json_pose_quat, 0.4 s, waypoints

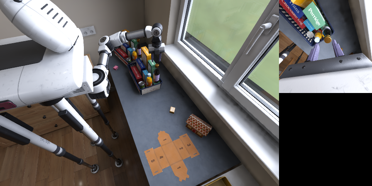R 672 217 310, 1 -1 -100, 97 -23 2, 43. Base. Camera 382 -534 921, 11 61 -78, 97 -25 -6
{"arm": {"position": [0.672, 0.217, 0.310], "rotation": [0.009, 0.784, 0.620, 0.001], "gripper": 0.043}, "base": [0.000, 0.000, 0.000]}

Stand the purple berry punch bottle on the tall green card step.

{"arm": {"position": [0.633, 0.241, 0.330], "rotation": [0.018, 0.851, 0.524, 0.033], "gripper": 0.083}}
